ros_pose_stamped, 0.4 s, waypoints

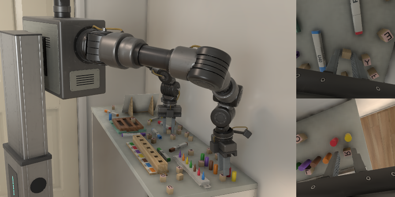R 396 -541 41, 9 -4 -99, -41 -91 0, 29. L 542 -81 21, 0 0 -100, 82 -58 0, 29. Base. Camera -524 -1244 597, 60 75 -26, 78 -62 3
right_pose: {position: {x: 0.3962, y: -0.5409, z: 0.0410}, orientation: {x: 0.977, y: -0.209, z: 0.048, w: 0.012}}
right_gripper: {position: 0.0289}
left_pose: {position: {x: 0.5425, y: -0.0806, z: 0.0213}, orientation: {x: 0.888, y: 0.460, z: 0.000, w: 0.001}}
left_gripper: {position: 0.0286}
base: {forward: 0.0000, left: 0.0000, turn_left: 0.000}

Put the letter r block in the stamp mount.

right_pose: {position: {x: 0.3963, y: -0.5407, z: 0.0417}, orientation: {x: 0.977, y: -0.209, z: 0.049, w: 0.012}}
left_pose: {position: {x: 0.5427, y: -0.0806, z: 0.0220}, orientation: {x: 0.888, y: 0.460, z: 0.000, w: 0.001}}
left_gripper: {position: 0.0076}
base: {forward: 0.0001, left: 0.0000, turn_left: 0.000}
